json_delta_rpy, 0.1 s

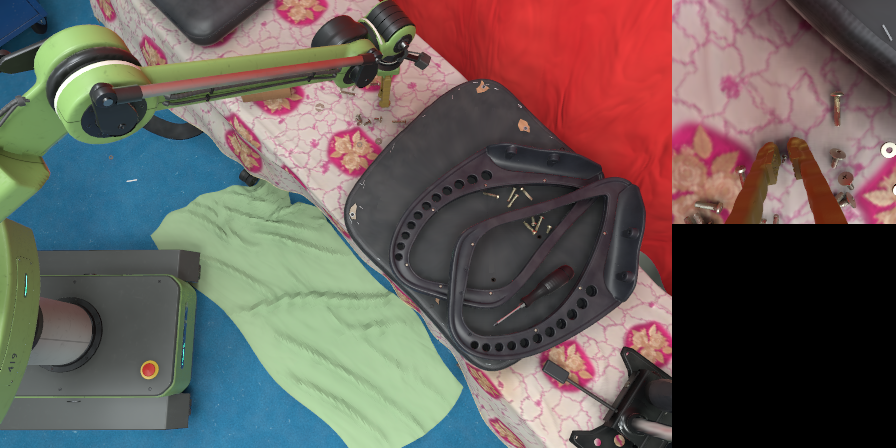R 855 532 21, 2 0 -100, 6 -100 0, 8. Camera 769 -83 1103, -3 27 -96, 100 0 -3

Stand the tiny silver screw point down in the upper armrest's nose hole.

{"arm": {"position": {"x": -0.4, "y": 0.0, "z": -0.1}, "rotation": {"roll": 0.0, "pitch": 0.0, "yaw": -4.0}, "grip": 0.09}}
